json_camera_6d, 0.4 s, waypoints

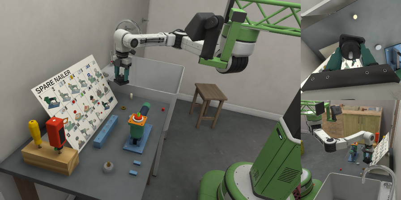R -166 -132 1102, -11 84 53, 89 32 -32, 51. Base. Camera 657, 11 -85 -52
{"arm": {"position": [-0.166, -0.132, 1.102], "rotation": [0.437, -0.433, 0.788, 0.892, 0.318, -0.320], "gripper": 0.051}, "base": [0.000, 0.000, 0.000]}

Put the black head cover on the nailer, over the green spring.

{"arm": {"position": [-0.115, -0.078, 0.968], "rotation": [0.749, -0.271, 0.604, 0.653, 0.455, -0.606], "gripper": 0.040}, "base": [0.000, 0.000, 0.000]}
